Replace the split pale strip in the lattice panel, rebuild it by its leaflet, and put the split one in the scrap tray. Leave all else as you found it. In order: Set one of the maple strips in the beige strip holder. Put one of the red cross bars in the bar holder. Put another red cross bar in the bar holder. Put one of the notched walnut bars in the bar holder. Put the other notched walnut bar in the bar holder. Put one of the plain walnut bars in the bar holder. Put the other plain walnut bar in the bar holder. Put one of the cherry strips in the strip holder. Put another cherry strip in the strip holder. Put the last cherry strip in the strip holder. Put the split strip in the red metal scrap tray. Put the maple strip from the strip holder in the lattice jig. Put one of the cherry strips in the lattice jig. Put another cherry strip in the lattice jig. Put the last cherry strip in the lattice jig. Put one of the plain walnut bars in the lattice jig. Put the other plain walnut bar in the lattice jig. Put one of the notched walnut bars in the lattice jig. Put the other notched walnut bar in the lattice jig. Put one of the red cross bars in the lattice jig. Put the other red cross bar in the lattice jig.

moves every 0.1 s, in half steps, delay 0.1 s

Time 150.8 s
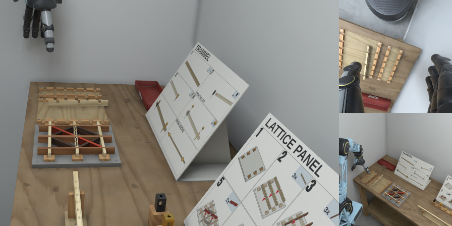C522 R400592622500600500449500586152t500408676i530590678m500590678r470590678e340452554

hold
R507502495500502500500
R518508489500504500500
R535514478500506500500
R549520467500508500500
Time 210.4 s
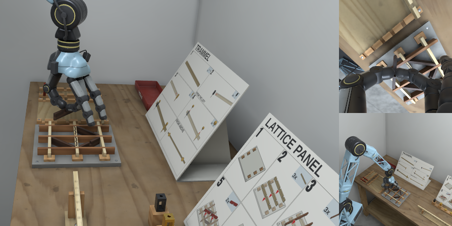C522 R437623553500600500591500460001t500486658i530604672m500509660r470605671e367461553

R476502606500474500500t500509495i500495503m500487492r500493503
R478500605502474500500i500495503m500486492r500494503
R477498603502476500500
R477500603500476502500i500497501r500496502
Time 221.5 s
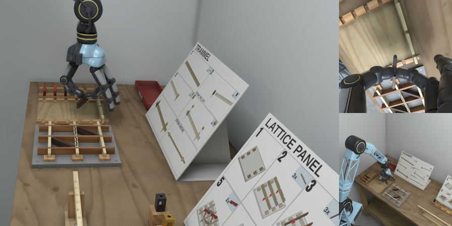C522 R445623579500600499599500485000t500486659i530595676m500509661r470596676e372465562

R468500607502478502500
R470500605502478500500
R468500607502478500500
R468500607500478500500
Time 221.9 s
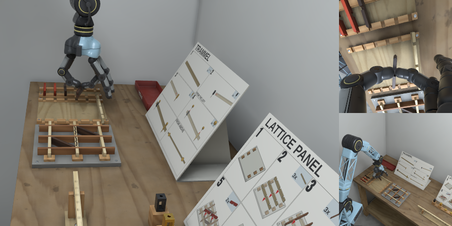C522 R438623602500600500600500501000t500486659i530595676m500509661r470596676e369466570

R470500605500478500500
R468500607502478500500
R467504603502480500500
R474520586500482500500
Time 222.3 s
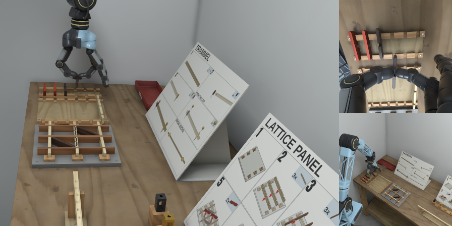C522 R432623622500600500599500516000t500486659i530595676m500509661r470596676e368467577

R481538564500486502500
R492542536
R496536513502498500500
R498520500
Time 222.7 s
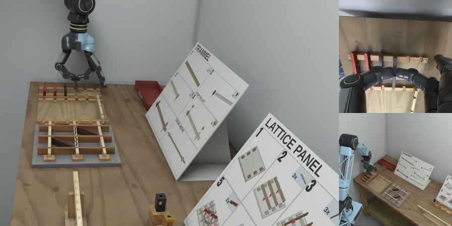C522 R428631634500600499597501524000t500486659i530595676m500509661r470596676e371473587

hold
hold
hold
R500506500500500502500
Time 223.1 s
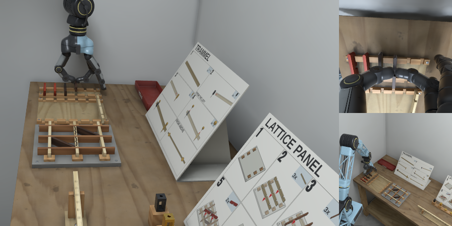C522 R428632634500600500597500524000t500486659i530595676m500509661r470596676e372473587

R500510500501498504500
R500514500
R500514500500500502500
R500512500
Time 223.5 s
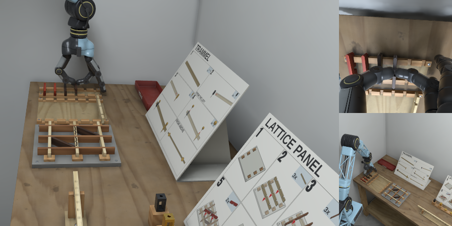C522 R428635634498600500597502525000t500486659i530595676m500509661r470596676e374475587

R500508500
R500504498
hold
R500500500
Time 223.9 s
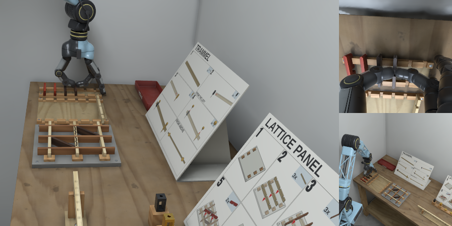C522 R428636634498600500597502524000t500486659i530595676m500509661r470596676e375476587

hold
Rt500507496i500499500m500489494r500499500
Rt500502499i500499500m500496498
Rt500499500i500501500m500501500r500501500
Ri500501500r500501500
Rt500498500
Rt500497500i500506497m500504500r500506497
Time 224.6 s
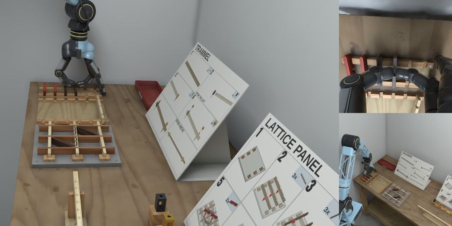C522 R428636634498600500597502524001t500485659i530596676m500510661r470596676e375476588

Rt500495500i500517491m500507500r500516491
Rt500494499i500522486m500508499r500521487
Rt500496499i500519487r500519487
Ri500512490m500503500
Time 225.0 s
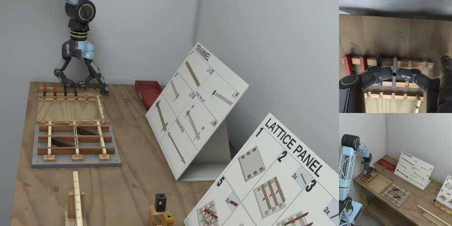C522 R428636634498600500597502524011t500481658i530611668m500515660r470610668e375476588

Ri500508494r500507493
Ri500503497r500504496
Rr500504496
Ri500505496r500503497
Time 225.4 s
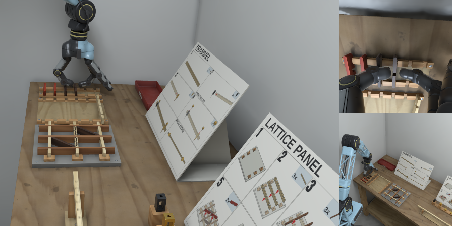C522 R428636634498600500597502524016t500479657i530621661m500518660r470620661e375476588

R500496500r500503497
R500486500r500503497
R501472496i500501499r500503497
R502458479500496500500r500503497
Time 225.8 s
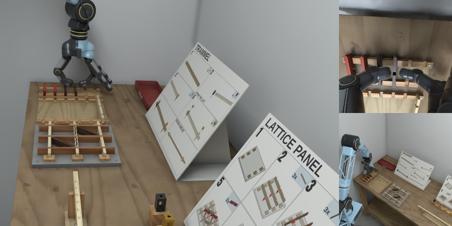C522 R428634634498600500597502524016t500479658i530625657m500518660r470618663e373474586

R505454457500492500500r500503497
R508464430500486500500
R512480407500482500500r500505496
R514492396500480500500
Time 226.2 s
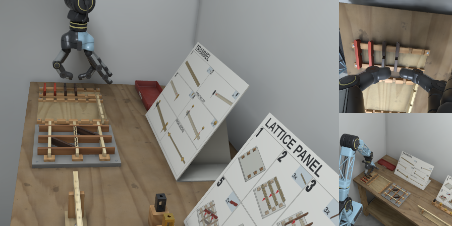C522 R429626625498600500595501530016t500479658i530625657m500518660r470616665e370469579

R514498394500480500500
R512500394498480500500r500505496
R512500394498482500500r500505496
R512500396498482500500
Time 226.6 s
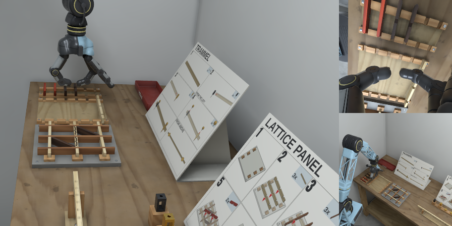C522 R433625600499600500589501546016t500479658i530625657m500518660r470622660e370465563

R512500396500480500500
R512500396500480500500
R514498394500480498500r500502498
R512500394498480498500
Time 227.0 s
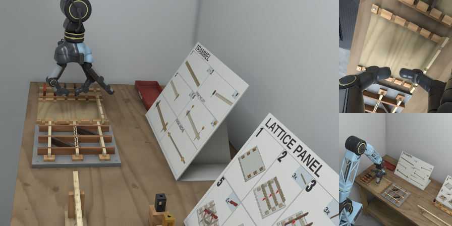C522 R435625577499600500581500559016t500479658i530625657m500518660r470623659e371463551

R512500394498480500500
R514500396500480500500
R514500396500482500500r500503497
R512500396498482500500
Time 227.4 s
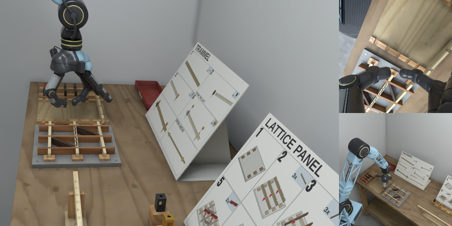C522 R438625555500600501571500570016t500479658i530625657m500518660r470623659e371463540

R512500396498480498500
R514500394500480498500
R512500396500482500500
R510504409500484500500
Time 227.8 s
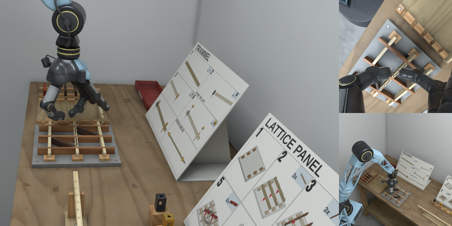C522 R441625532500600500560500580016t500479658i530625657m500518660r470622659e371464528

R509510425498486500500
R506516452498490498500
R502522477
R499518494
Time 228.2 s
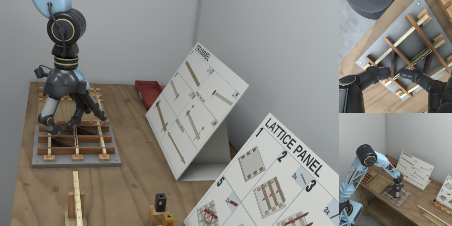C522 R443628518500600500552500585016t500479658i530625657m500518660r470622659e374466521

R500506498500500500500
hold
hold
R500510502
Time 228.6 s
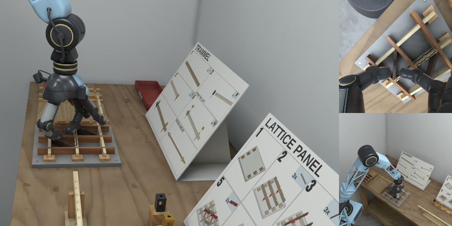C522 R443629518500600500552500585016t500479658i530625657m500518660r470622659e374467521

R500520502
R500526500
R500524500
R500514500
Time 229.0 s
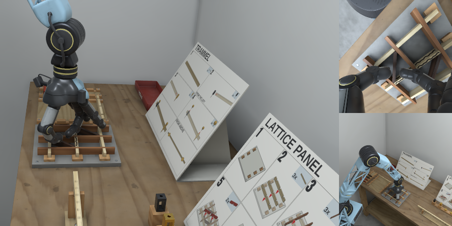C522 R443633518500600500552500585016t500479658i530625657m500518660r470622659e378469520

Rr500502498
R498500500498500500500r500502498
hold
Rr500503497
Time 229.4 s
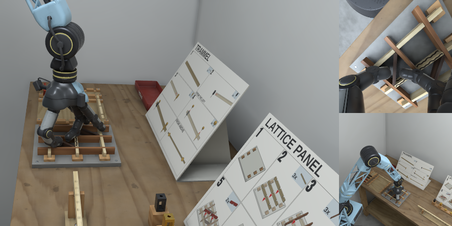C522 R443634518501600500552500585016t500479658i530625657m500518660r470623659e378469521

R500502500t500502500m500498500r500502498
Rt500505500m500495500
Rm500495500
Rt500504500m500495500
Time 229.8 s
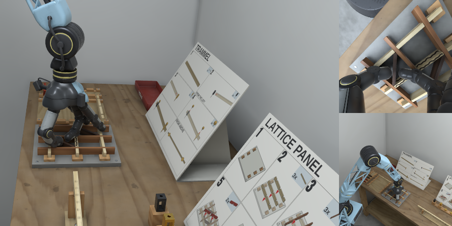C522 R443634518501600500552499585009t500482658i530625657m500515660r470623658e378469521

Rt500504500m500495500
Rm500495500
Rt500504500m500495500
Rt500504500m500496500
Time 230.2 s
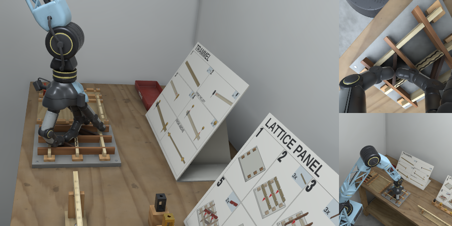C522 R443634518501600500552499585001t500485658i530625657m500510660r470623658e378469521

Rt500500499m500498498
Rt500503497i500496503m500493495r500499501
R500500500t500506495i500493506m500488492r500495504
R500490500t500508495i500493506m500487492r500491507
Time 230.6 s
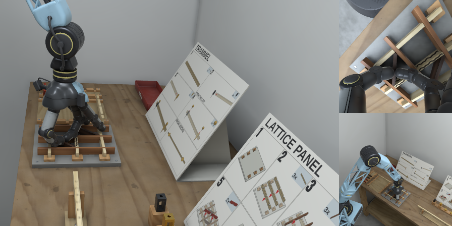C522 R443634518501600500552500585001t500485658i530623658m500509660r470623659e378469521

R500480500i500492506r500491507
R500472500t500509495i500492506r500492506
R500468502i500492506r500492505
R499464508500502500500i500492505r500492505
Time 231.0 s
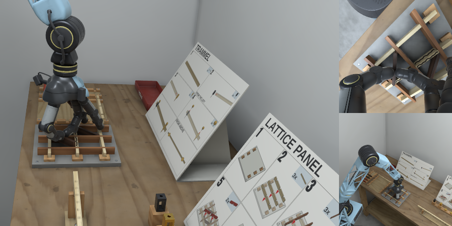C522 R443629518500600500552500585001t500485658i530613666m500509660r470612667e374466522

R499464518500504500500i500492505r500492505
R498472547500510502500i500492505r500492505
R497482576500516502500i500492505r500492505
R496492596500518500500i500492505r500493504
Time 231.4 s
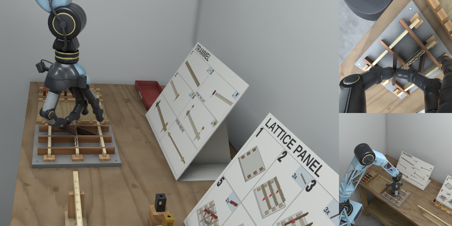C522 R442623525500600500557500582001t500485658i530605671m500509660r470604672e371464525

R496498606500520500500
R497500610500522500500
R495500611500522500500
R495500611502520500500
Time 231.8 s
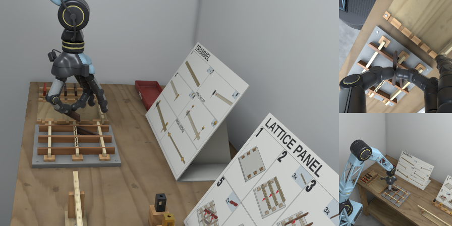C522 R441623551500600499570500571001t500485658i530598676m500509660r470598675e370463540

R495500611502520500500
R497500608502522500500
R497500610500522500500e506506548
R497500610500520500500
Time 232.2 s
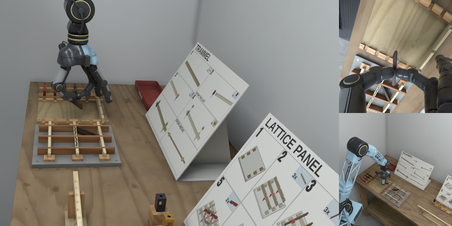C522 R440623574500600499581500559001t500485658i530598676m500509660r470598675e371463551

R495500609502520500500
R495500611502522500500
R495500609502522500500
R497500610502520500500
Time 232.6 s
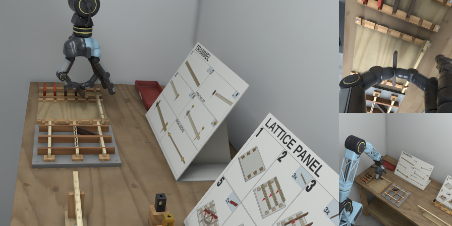C522 R440623595500600499588500547000t500485658i530598676m500509660r470598675e372465560

R495500611502520500500
R495500611500522500500
R496504606500520500500
R497520588502516500500
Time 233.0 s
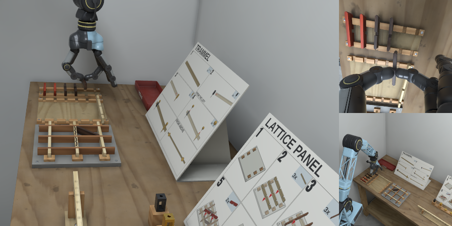C522 R438623622500600499595500530000t500485658i530598676m500509660r470598675e373470577

R497538563502512500500
R500542535502508500500
R500536514
R500520502
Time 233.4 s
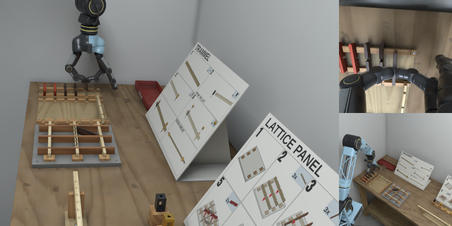C522 R438630631499600500597501524000t500485658i530598676m500509660r470598675e376475584

R500506500
hold
hold
R500504500498498500500
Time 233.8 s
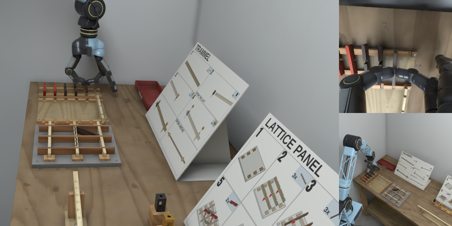C522 R438632631500600500597500524000t500485658i530598676m500509660r470598675e377476585

R498510500498498502500
R498514502498498502500
R500514500
R500512500t500509494i500501499m500487493r500499500
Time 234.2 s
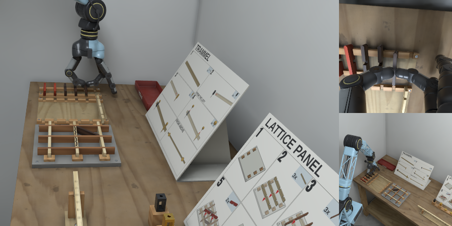C522 R438634631499600499597502526000t500485658i530598676m500509660r470598675e378477586

R500508500
R500504500
R500502500i500498501r500497501
hold
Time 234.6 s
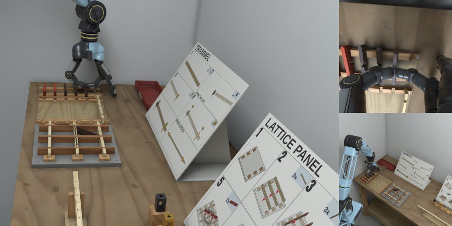C522 R438636631499600499597502525000t500485658i530598675m500509660r470596676e379478586

hold
Rt500505497i500499500m500493497r500501500
Rt500500501i500502499m500499500
Rt500499500i500502499m500501500
hold
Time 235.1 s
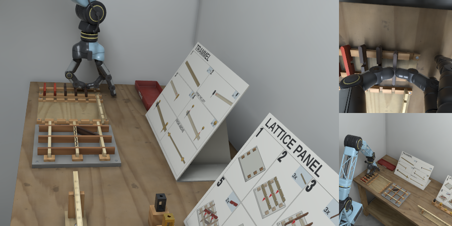C522 R438636631499600499597502525001t500485659i530597676m500509660r470596676e379478586

Rt500498500m500502500
Rt500496500i500511494m500506500r500512493
Rt500493500i500517490m500509500r500517490
Rt500495499i500520487r500518489
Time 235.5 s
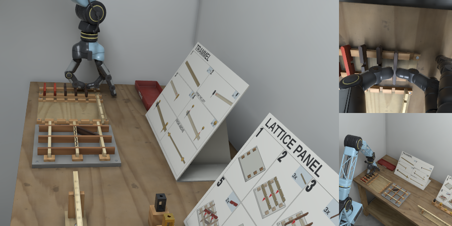C522 R438636631499600499597502525007t500482659i530603672m500513660r470602673e379478586

Rt500498499i500514490r500516489
Ri500510492r500512491
Ri500506495r500508493
Ri500504496r500505496
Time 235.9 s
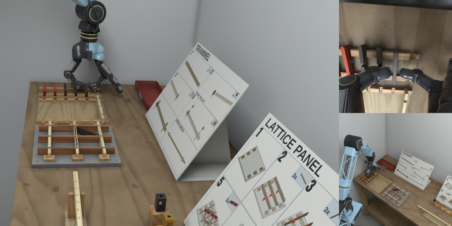C522 R438636631499600499597501526016t500479657i530621660m500519660r470621660e379478586

R500492500
R500480500i500502498
R502464489500498500500i500503497
R505454471500494500500
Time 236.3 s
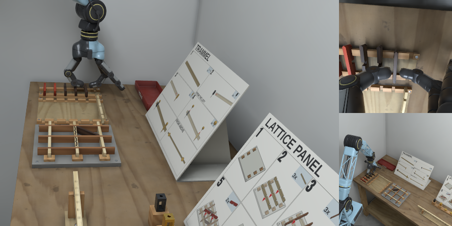C522 R438633631499600499597501526016t500479657i530621660m500519660r470625657e377476585

R510458443500488500500i500505496
R516472416500480500500
R519488399500476502500i500503497
R520496395500476502500
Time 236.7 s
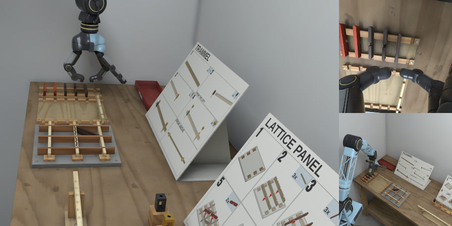C522 R441625617499600499593501537016t500479657i530625657m500519660r470625657e376471573

R521498397500476500500
R518500395498476500500
R518500395498476500500
R519500397500476500500
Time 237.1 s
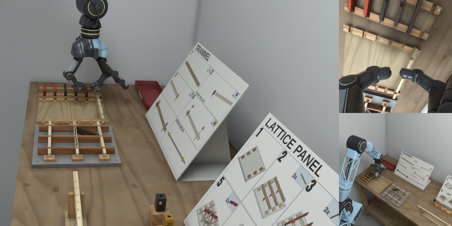C522 R444625598499600499586501551016t500479657i530625657m500519660r470625657e377469564

R521500397500476500500
R520500395500476500500
R521500397500476500500
R518500395500476500500
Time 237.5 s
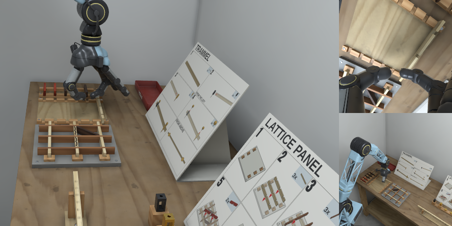C522 R449625575499600499575501566016t500479657i530625657m500519660r470625657e378468551

R518500395500476498500
R521500397500476498500
R520502405500478500500
R516506416500482500500
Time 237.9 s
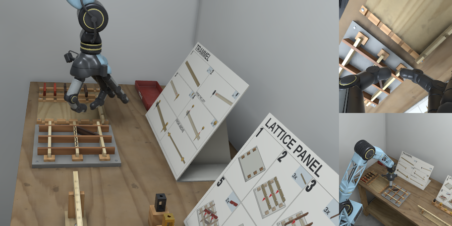C522 R453625550500600500560500580016t500479657i530625657m500519660r470625657e380468535

R511514437500486500500
R506522466500492500500
R504522487
hold
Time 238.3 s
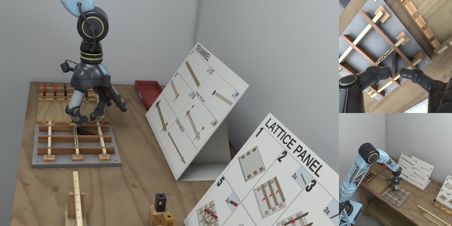C522 R456629539500600501552499585016t500479657i530625657m500519660r470625657e383471529

hold
hold
hold
R500510500
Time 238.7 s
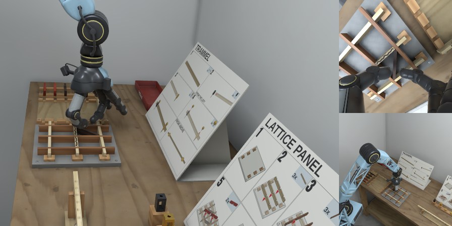C522 R456629539500600500552500585016t500479657i530625657m500519660r470625657e383471530

R498520500
R498526500498500500500
R500524500
R500514502
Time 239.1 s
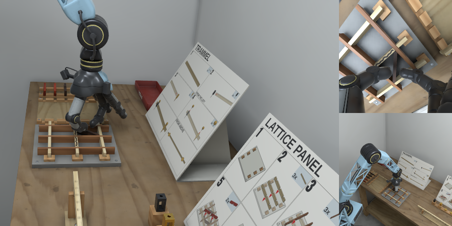C522 R456633539500600500552500585016t500479657i530625657m500519660r470625657e385472530

R500504500
hold
hold
Rt500501501m500498500
